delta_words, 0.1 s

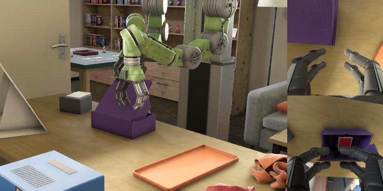R -71 331 1618, -15 97 -21, 81 0 -58, 20, tips 19 -18 131, 18 18 131, -18 18 131, -18 -18 131. L -37 373 1388, 1 100 0, 82 -1 -58, 43, tips 18 30 146, 18 -30 147, -18 -31 147, -18 30 147. Base. Camera 1283, 1 24 97, 100 -2 0

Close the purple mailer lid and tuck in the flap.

R right 0 open 1t500499500i500500500m500500501r500500500 L left 39 down 21 away 24 tipaway 0 open 1t500501501i500500500m500500500r500500500 B500500500
